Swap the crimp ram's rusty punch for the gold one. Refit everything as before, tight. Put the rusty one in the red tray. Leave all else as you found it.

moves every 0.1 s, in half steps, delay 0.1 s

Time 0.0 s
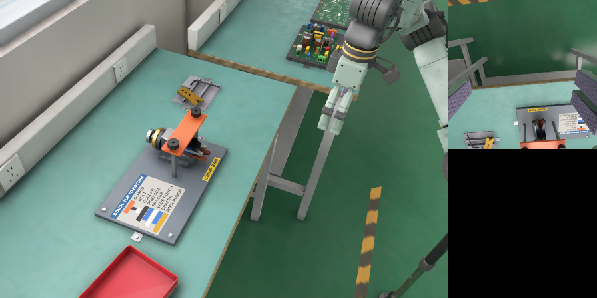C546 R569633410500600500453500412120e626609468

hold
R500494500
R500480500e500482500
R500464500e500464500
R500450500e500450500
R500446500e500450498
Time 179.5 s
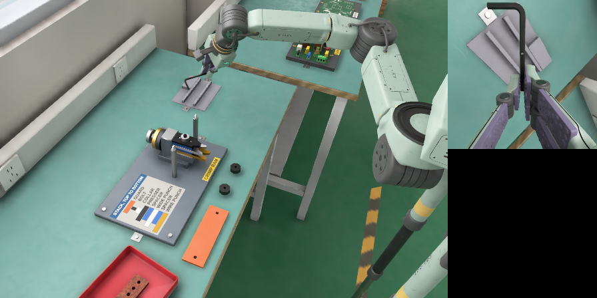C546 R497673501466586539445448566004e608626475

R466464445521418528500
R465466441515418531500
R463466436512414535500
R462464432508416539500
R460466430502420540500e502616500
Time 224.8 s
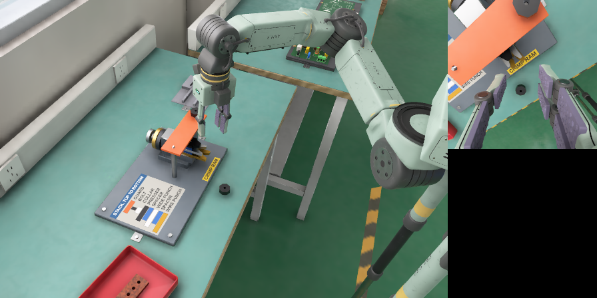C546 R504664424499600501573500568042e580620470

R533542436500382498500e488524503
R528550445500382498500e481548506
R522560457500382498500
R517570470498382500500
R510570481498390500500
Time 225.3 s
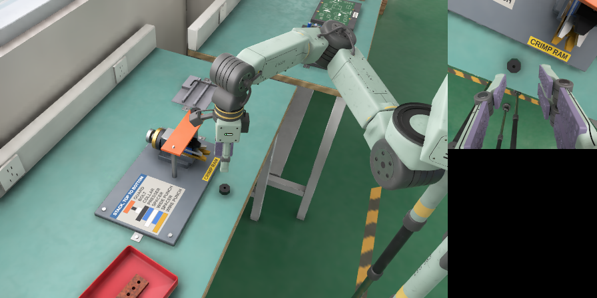C546 R511677410500600501477499597042e576632471

R507556489500414500500
R503536494500444500500
R502518498500472500500
R500506500500490500500
hold
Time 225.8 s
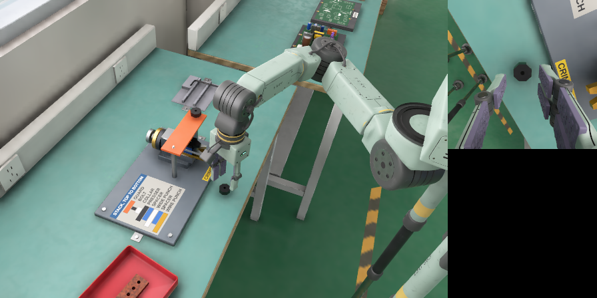C546 R512688408500600500429500570042e575639472

hold
R500510500
R500522500500502500500
R500536498
R498540498500504500500
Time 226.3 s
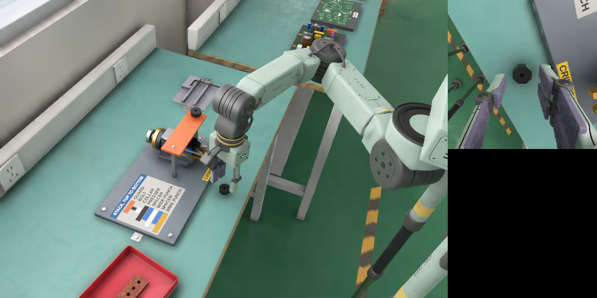C546 R512692408500600500429500570042e575641472

R498532498
R500520500
hold
hold
hold
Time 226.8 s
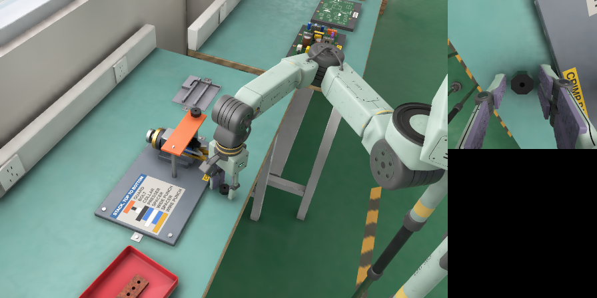C546 R512697408500600500430500571042e575643472

R500500500500500500477
hold
hold
hold
hold
hold
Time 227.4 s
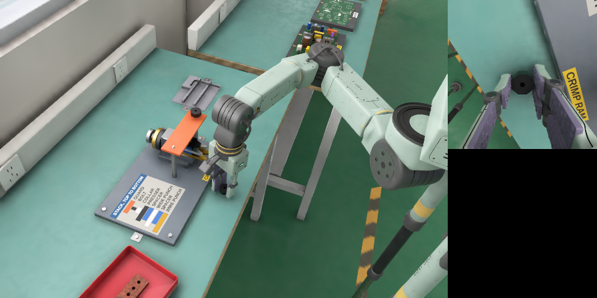C546 R512697408500600500430500571027e575643472

hold
hold
hold
R500500500500500500490
hold
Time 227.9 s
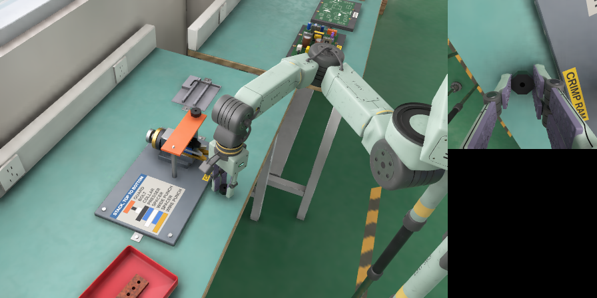C546 R512697408500600500430500571027e575643472

hold
hold
hold
R500492500
R500482500
R500468500
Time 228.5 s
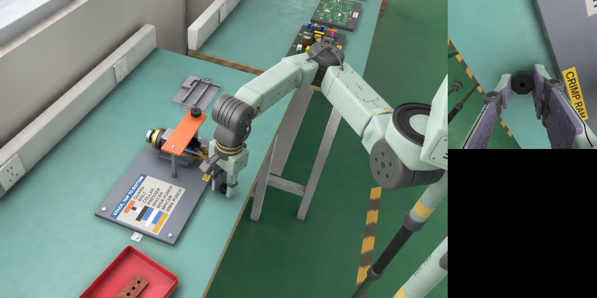C546 R512695408500600500430500571027e575642472

R500456500500498500500
R498446500500490500500
R492444503500478500500e495458494
R483442506500448498500e493448493
R473442507500420498500e485458490
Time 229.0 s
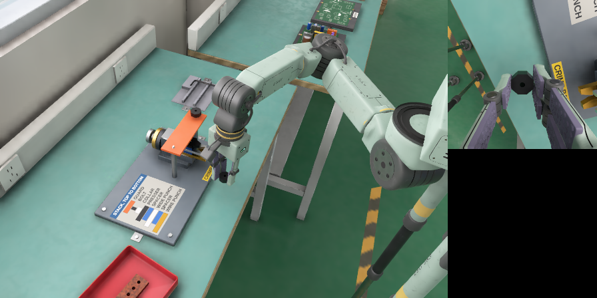C546 R511682408500600500418500557027e574633471

R467444510500398500500e484454486
R463442510500386502500e488446485
R463444510500382502500e484456484
R459446511500380500500e474480485
R453456513500380500500e462506484
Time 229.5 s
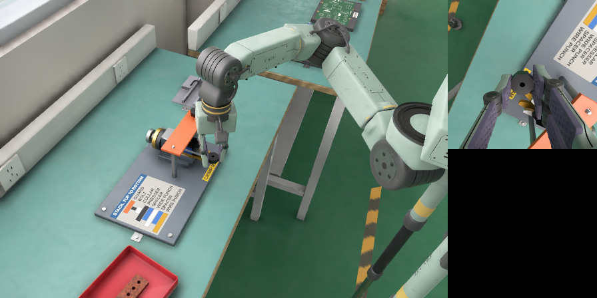C546 R501667411500600500406500465027e570624467

R447462516502376500500e458508482
R443474516502378502500e472474479
R439484517502380502500e475460477
R439490517500386502500e467484477
R437494517500388500500e460512480
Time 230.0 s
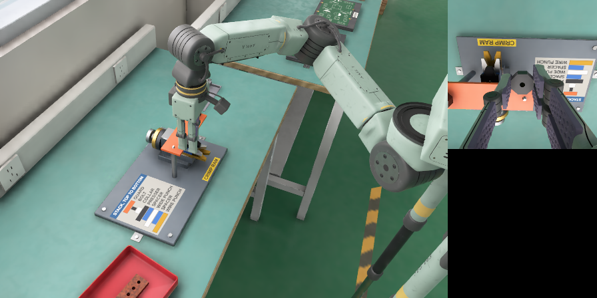C546 R487661415500600500484500401027e561620462

R449498516500410502500
R467498510502438502500
R485498506502466502500
R494500501
hold
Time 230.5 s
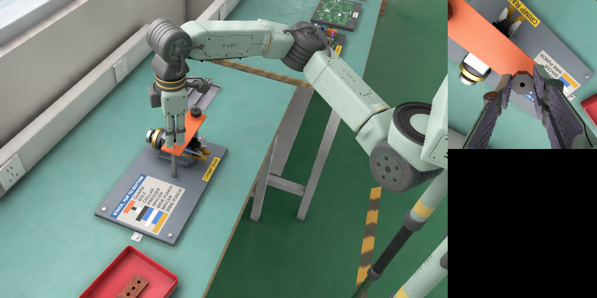C546 R479660417500600500533500406027e555623459

hold
R502506500
R502514500
R500522500
R500524500
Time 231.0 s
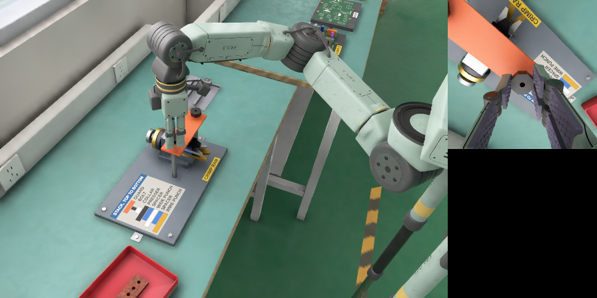C546 R479662417500600500533500405027e555623460

R500520500
R500512500498508500500
R500506500498548500500
R500504500500594500500
R500504500500622500500
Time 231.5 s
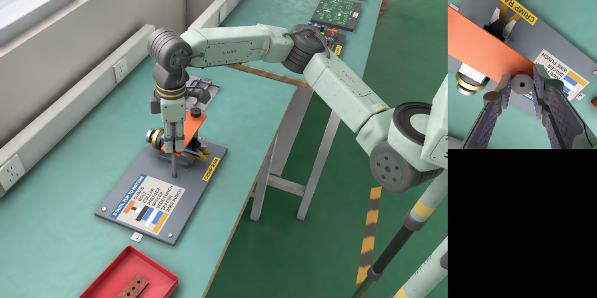C546 R479665417500600500502500400027e556624460

R500504500500628500500
R500504500498626500500
R500504500498626500500
R500504500500626500500
R500504500500626500500
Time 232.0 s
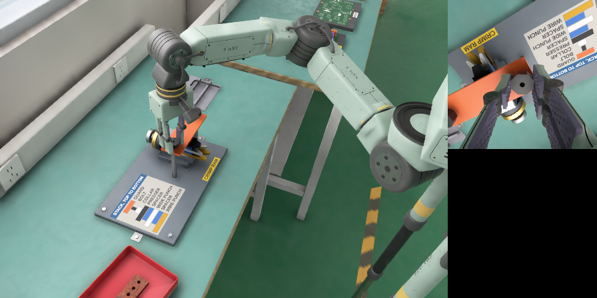C546 R479665417500600500412500453027e557618459

R500504500498628500500
R500504500498626500500
R500504500500626500500
R500504500500626500500e504492498
R500504500500626500500
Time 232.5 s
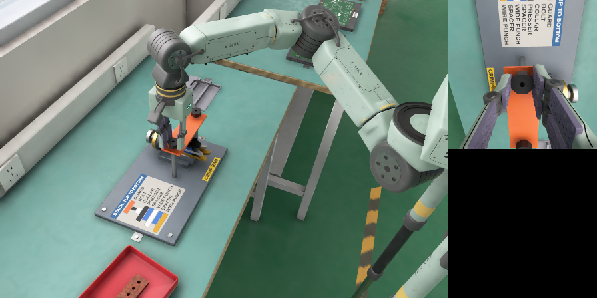C546 R479665417500600500419500559027e559612458

R500504500500626500500e500506502
R500504500500626500500e502500502
R500504500500630500500e500508504
R500504500500628500500e500504502
R500504500500628500500
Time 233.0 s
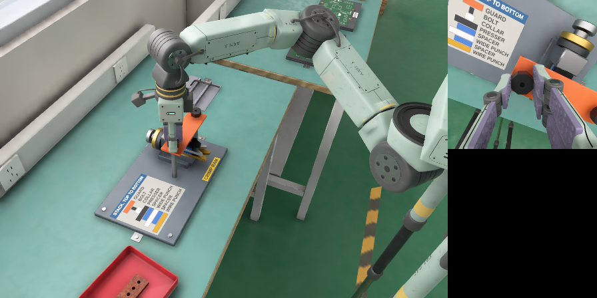C546 R479665417500600500516500599027e559612458

R500504500500626500500e500502502
R500504500500628500500
R500502500500626500500e502502502
R500502500500626500500e500506502
R500500500500628500500e502502502
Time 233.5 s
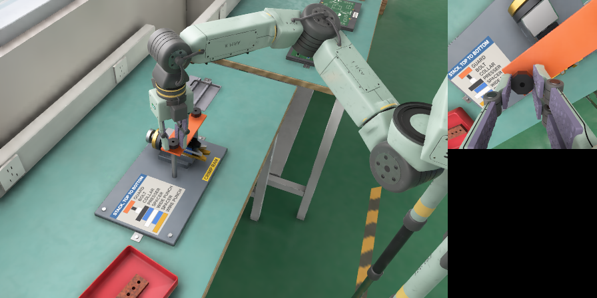C546 R479666417500600500595500530027e559612458

R500498500500628500500e500504502
R500498500500626500500
R500496500500618500500
R500496500500578500500
hold
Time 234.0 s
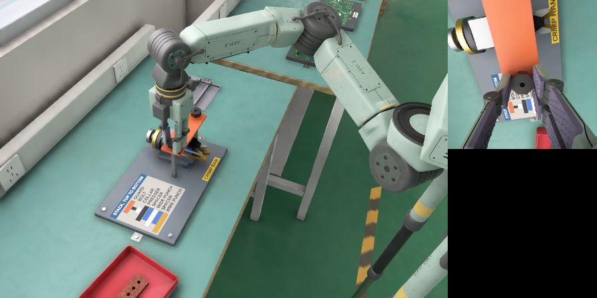C546 R479666417500600500577500437027e560609457

hold
hold
R500496500500496500510
R500496500500486500509
R500498500500448500500e497522508
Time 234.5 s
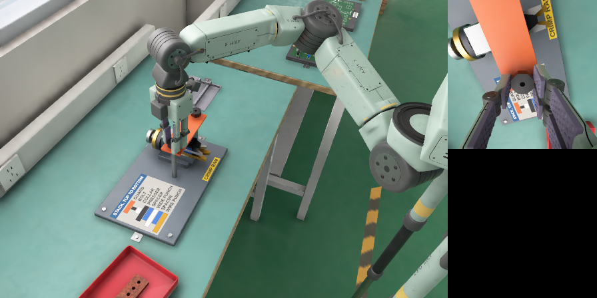C546 R479665417500600500578500438034e560609457

R500502500500408500500
R500504500500384500500
R502502500500382500500
R502500500500380500500
R500500500500382500500
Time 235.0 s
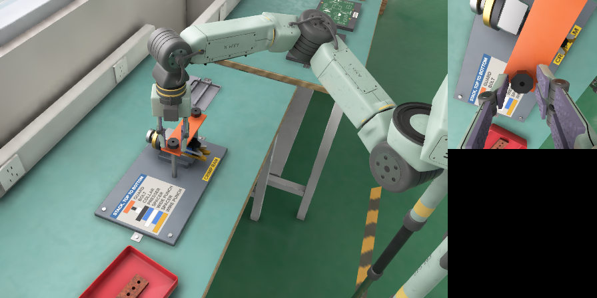C546 R479665417500600500597500525036e558616459

R498502500500380500500
R500502500500382500500
R500500500500384502500
R500500500500380502500e498510502
R500500500502380500500e500500500
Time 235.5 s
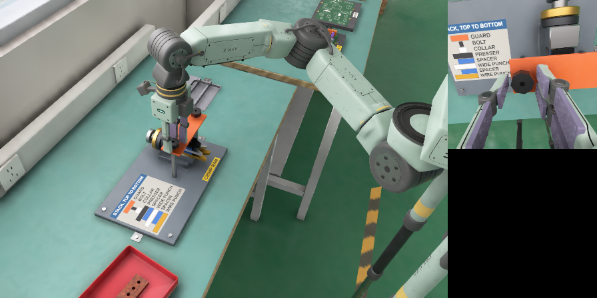C546 R479665417500600500526500596036e557622460

R500500500502380500500
R500500500500382500500
R500502500500384500500e502496500
R500502500500380500500
R500500500500382500500
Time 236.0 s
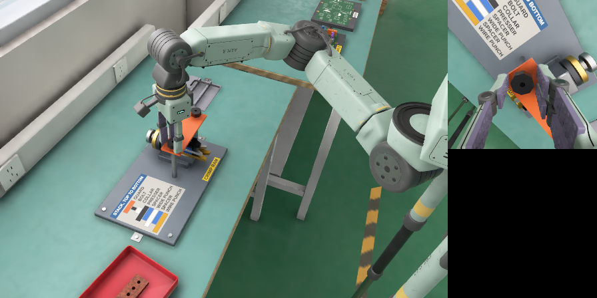C546 R479666417500600500438500578036e556622460

R500500500500382500500e500498500
R500500500502380500500e504486498
R502500500502382500500
R500500500500380500500
R498500500500382500500e502494500
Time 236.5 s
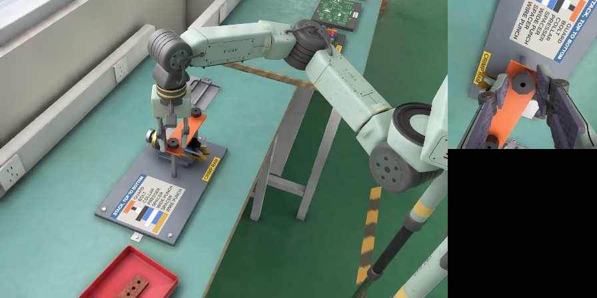C546 R479665417500600500403500475036e556623460

R500500500500386500483
R502500500500422500500
hold
R498500500500532500500
R500500500500588500500e506474495
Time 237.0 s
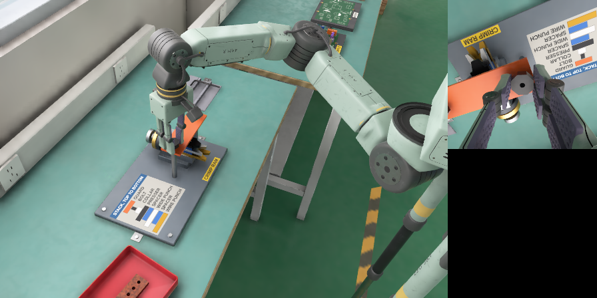C546 R479666417500600500426500433027e557622460

R500500500500618500500
R500500500500624500500
R500500500500622500500
R500500502500624500500
R500500500500624500500
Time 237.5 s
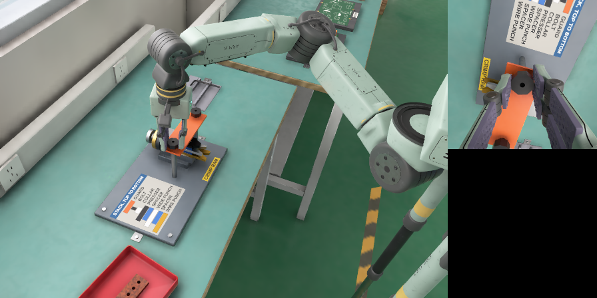C546 R479666417500600500405500532027e559614459

R500500500500624500500
R502500500498622500500e502496500
R502500500498622500500
R502500500498624500500e498510504
R502500500498622500500e498506502
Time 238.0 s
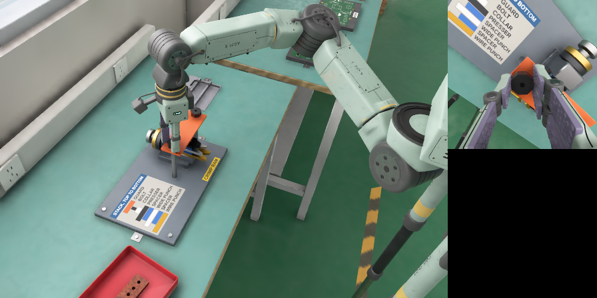C546 R479666417500600500484500599027e559611458

R502500500498622500500e498506502
R502500500498624500500e500504502
R502500500498626500500
R502500500498624500500e500504502
R502500500498624500500e500504502
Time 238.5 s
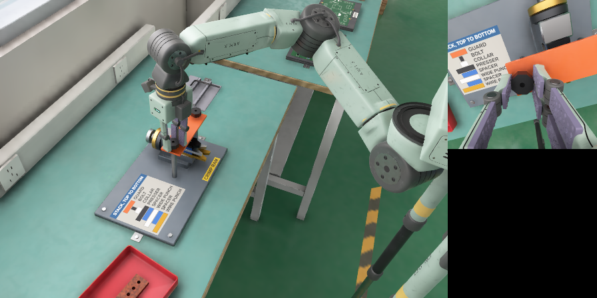C546 R479666417500600501580500559027e559611458

R502500500498622500500e502502502
R502500500498622500500e500504502
R500500500500624500500
R500500500500622500500
R500500500500616500500e509474493
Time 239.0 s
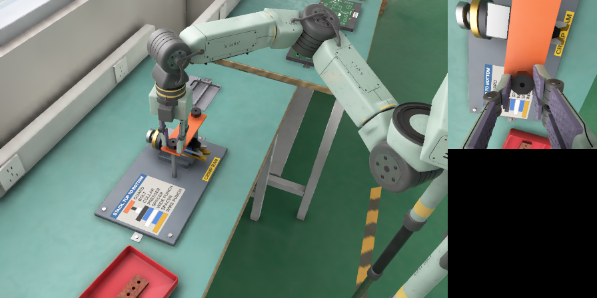C546 R479666417500600500590500457027e560609457

R500500500500574500500
hold
R500500500500506500500
hold
R500500500500500500510
R500500500500496500509
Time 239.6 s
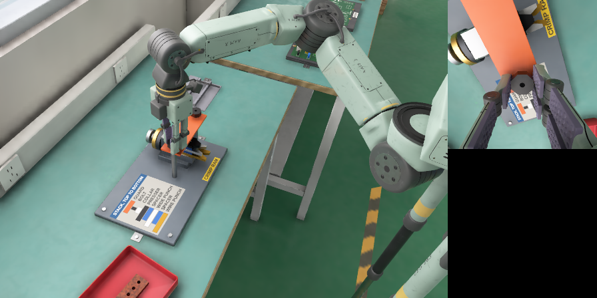C546 R479666417500600500571500430027e560607457

R500500500500484500500
R500500500500448500500
R500500500500408500500
R500500498500386500500
R500500500500380502500
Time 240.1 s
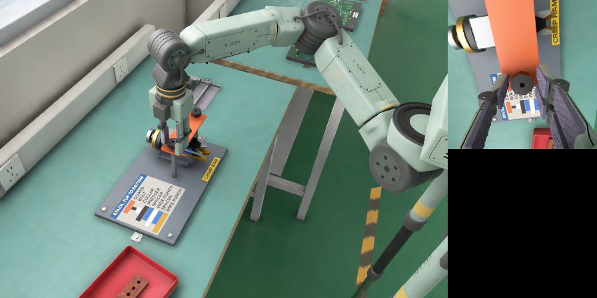C546 R479666417500600500595500468036e559612458

R500500498500382500500
R500502500500380500500
R500500500500382500500e491534507
R500500502500382500500
R500500500500382500500
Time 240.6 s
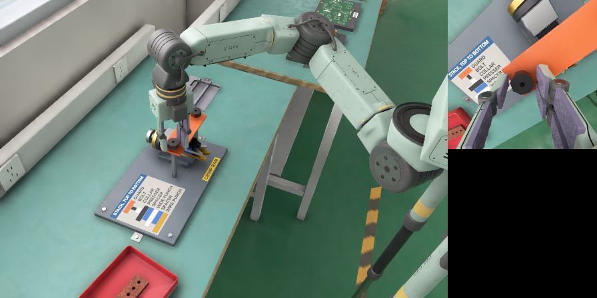C546 R479666417500600500575500566036e557619460

R500500498500378500500
R500502500500380500500
R500500500500382502500e502496500
R500500500500382502500
R500498500502382500500
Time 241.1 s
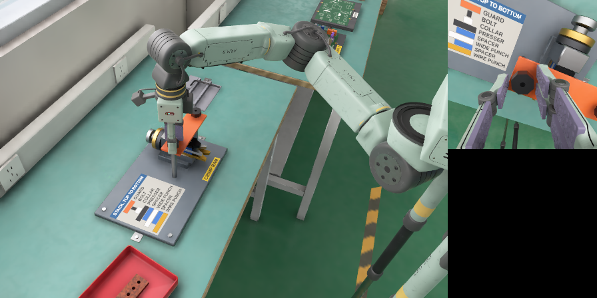C546 R479666417500600500480500598036e557622460

R500500500500380500500e500498500
R500502500500380500500e504488500
R500500502500382500500
R500500500500378500500e498506500
R500500500500380500500e502494500
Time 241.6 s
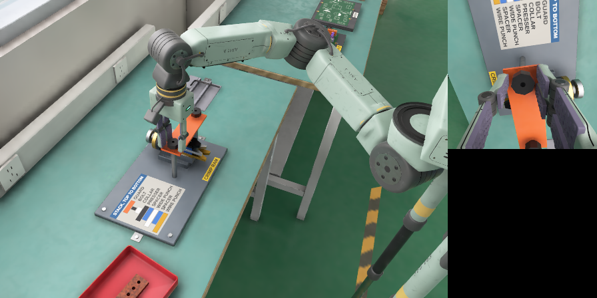C546 R479666417500600500405500531036e556622460

R500500500500382500500
R500498500500384500500
R500502500500388500483e498508500
R500500500500418502500
hold
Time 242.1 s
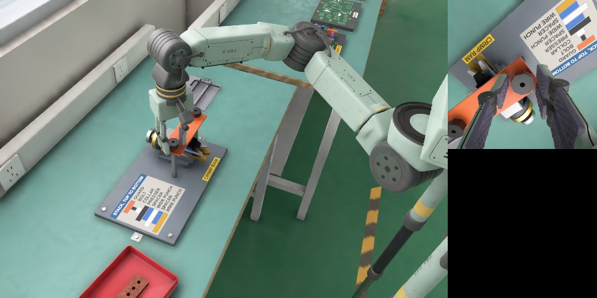C546 R479666417500600500424500435036e556623460

R500500500500532500500
R500502500500586498500
R500500500500616500500
R500498500500624500500
R500498500500624500500
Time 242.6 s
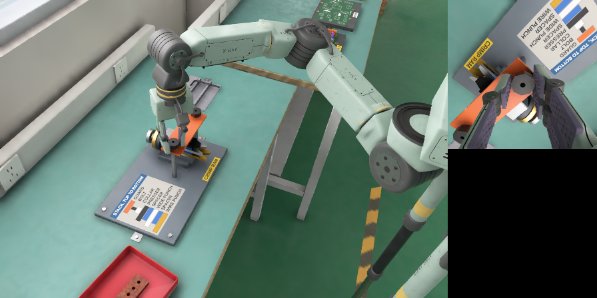C546 R479666417500600500402500482028e558619460

R500498500500622500500
R500498500500622500500e509464491
R500498500500622500500
R500498500500624500500e502490498
R500498500500622500500
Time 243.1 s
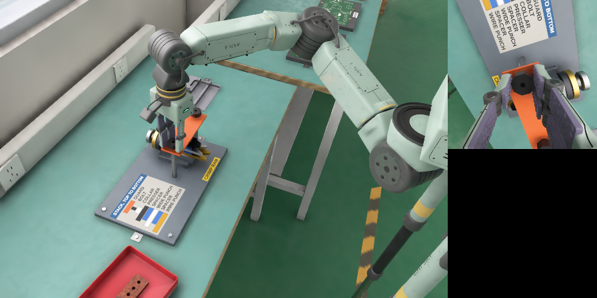C546 R479666417500600500438500579027e559612458

R500498500500620500500e500500500
R500498502500620500500e498504500
R500498502500624500500
R500498502500624500500e498502500
R500498502500624500500
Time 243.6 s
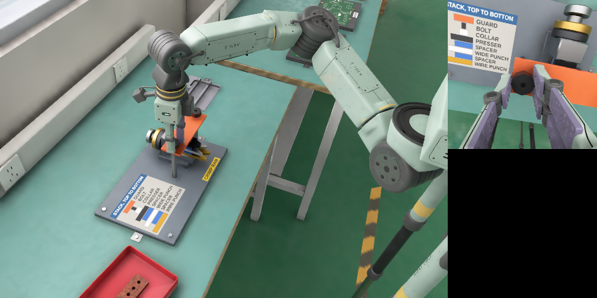C546 R479666417500600500540500592027e559612458

R502498502500620500500e502498500
R502498502500624500500e500504502
R502498500498622500500
R502498500498622500500e500502502
R502498500500622500500e502502502
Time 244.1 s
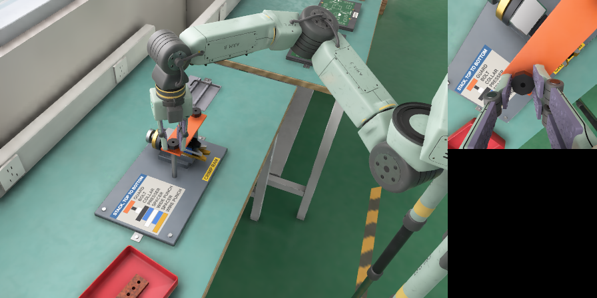C546 R479666417500600500600500509027e559612458

R502498500500622500500
R502498500500616500500
R502498500500576500500
hold
hold
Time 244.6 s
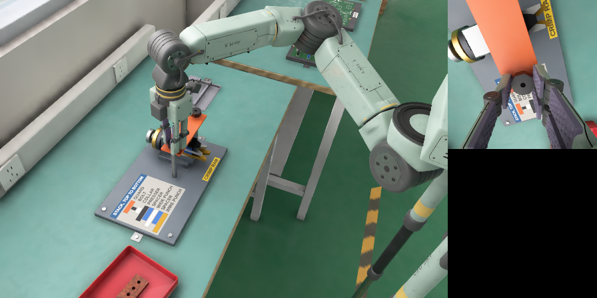C546 R479666417500600500571500430027e560608457

R502498500500500500500
hold
R502498500500500500510
R502498500500496500509
R502498498500484500500
R502498498500448500500
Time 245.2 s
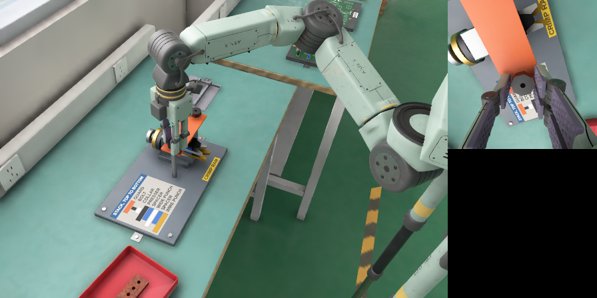C546 R479666417500600500573500432036e560609457

R500502500500410500500
R498502500500388500500
R500500500500386500500e491534509
R500500500500384500500
R500500500500382500500
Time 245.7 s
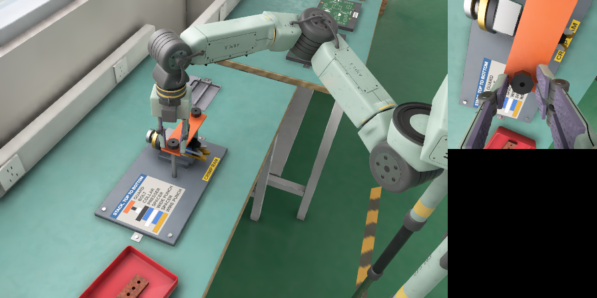C546 R479666417500600500599500515036e558616459

R500500500500382500500
R500500500500384500500
R500502500502386500500
R500500500500382500500
R500500500500384500500e498510502
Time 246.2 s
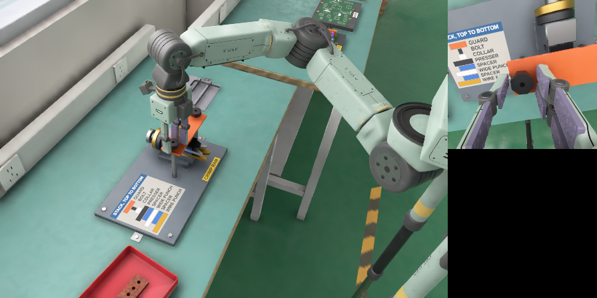C546 R479666417500600500537500593036e557622460

R500500500500384500500e500500500
R500500500500384502500
R500500500500386500500
R500500500500384500500e502494500
R500500500500382500500
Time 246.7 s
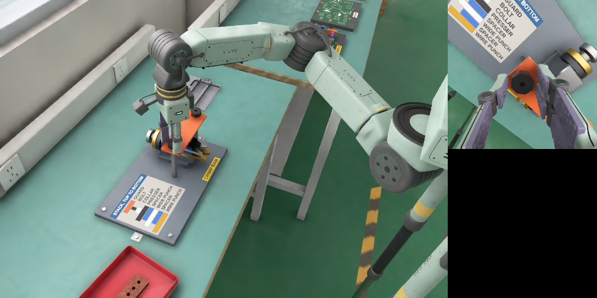C546 R479666417500600500440500580036e556623460

R500498500500384500500
R500500500500384500500e498506500
R500502500500382500500e504486498
R500500500502384502500
R500498500500384502500
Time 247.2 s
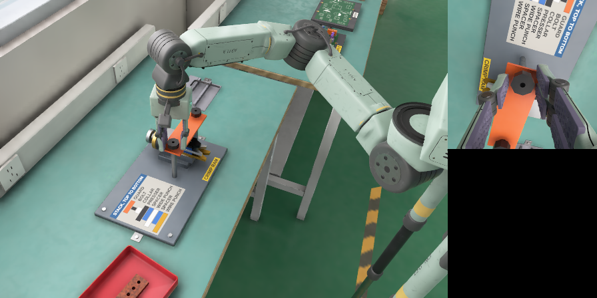C546 R479666417500600500400500491036e557622460

R500500500500382500500e498502500
R500502500500386500500e500492498
R500500500502390500483
R500500500500424500500
R500500500500456500500
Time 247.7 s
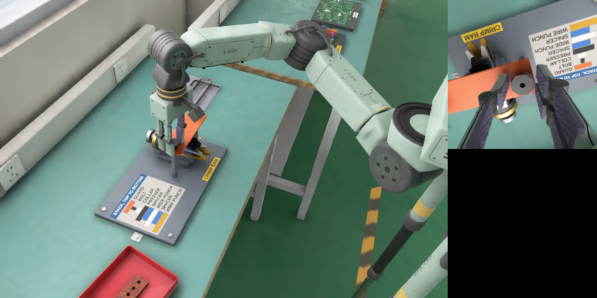C546 R479666417500600500448500415030e556623460

R500500502500484500500
R500500500
hold
hold
hold
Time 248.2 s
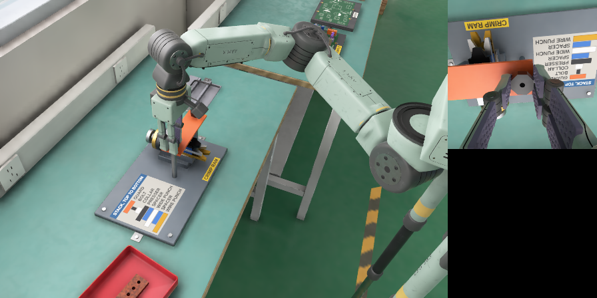C546 R479666417500600500454500411027e556623460

hold
R500500500500546500500
R500500500500592500500
R500500500500616500500
R500500500500620500500
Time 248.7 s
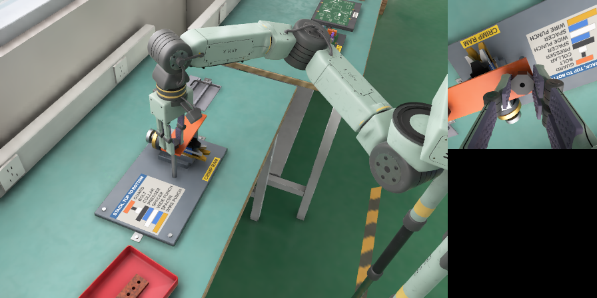C546 R479666417500600500416500445027e557621460

R500500500500618500500
R500500500500618500500
R500500500500616500500
R500500500498618500500
R500500500498620500500
